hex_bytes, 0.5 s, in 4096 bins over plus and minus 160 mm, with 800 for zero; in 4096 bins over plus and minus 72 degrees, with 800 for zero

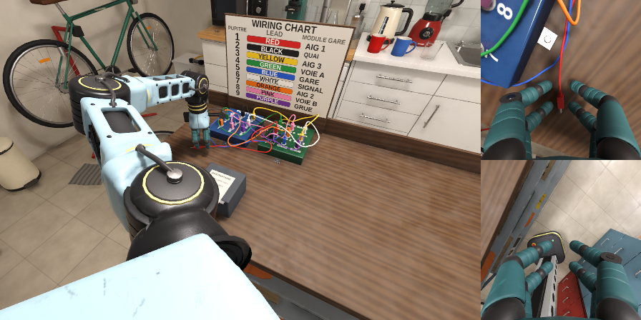R 431 339 -205, 0 100 0, 18 0 -98, 25, tips 19 -20 131, 19 20 131, -19 20 131, -19 -20 131. L -138 503 625, 0 100 0, 7 0 -100, 25, tips 19 21 131, 19 -20 131, -19 -20 131, -19 20 131. Base. Head 66 44. Camera 534, 0 69 72, 100 0 0

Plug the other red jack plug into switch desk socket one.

7FF804800800800800C7D8008008008008008008008008008008008008098018A08048067F3E218007978038008488018008507FB8007A37FF800800800800800
